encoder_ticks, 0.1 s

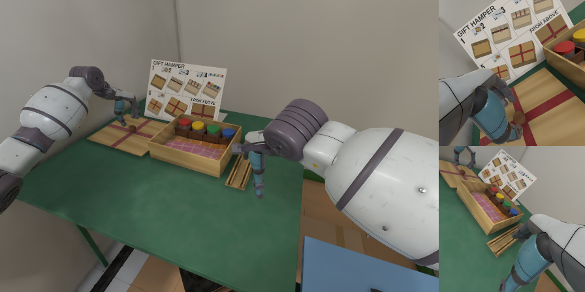R joints 122 56 -84 115 -114 64 -138, 753 -163 964, 4 1 -100, 93 37 5, 119, tips 21 -14 152, 30 128 154, 6 130 155. L joints 96 31 -23 55 42 -74 -7, 1008 442 887, 0 0 -100, -99 11 0, 53, tips 21 -21 153, 30 -95 155, 6 -95 155. Torso joints 339. Base. Camera 312 -190 1376, 77 22 -60, 29 -96 1
3440,2683,1094,3355,751,2779,483,119,21,-14,152,30,128,154,6,130,155,3138,2400,1783,2671,2527,1201,1969,53,21,-21,153,30,-95,155,6,-95,155,339,0,0,2048

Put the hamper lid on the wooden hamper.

3440,2683,1093,3354,751,2779,483,119,21,-14,152,30,130,154,6,130,155,3135,2399,1783,2670,2526,1203,1968,53,21,-22,153,30,-94,155,6,-95,155,339,0,0,2048
